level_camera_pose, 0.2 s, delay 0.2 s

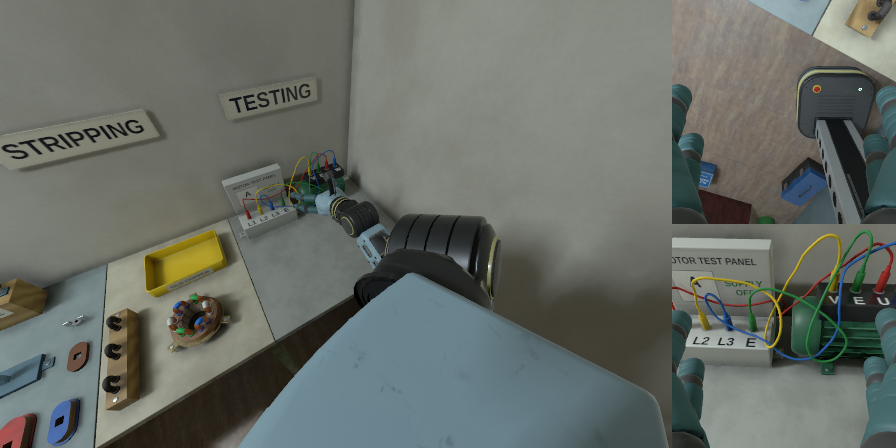R -62 448 512, -53 33 79, 83 -1 56, 112, tips 19 -66 131, 19 66 131, -19 66 131, -19 -66 131. L -522 372 -105, 0 100 0, 55 0 84, 112, tips 19 66 131, 19 -66 131, -19 -66 131, -19 66 131. Base. Head -57 49. Camera 663, 0 76 65, 100 0 0
R484612378447533579583499556112t500500500i500500500m500500500r500500500 L370593224500600500555500584112t500500500i500500500m500500500r500500500 B500500500 E500500

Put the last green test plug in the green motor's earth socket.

R484613376448534578583499555112
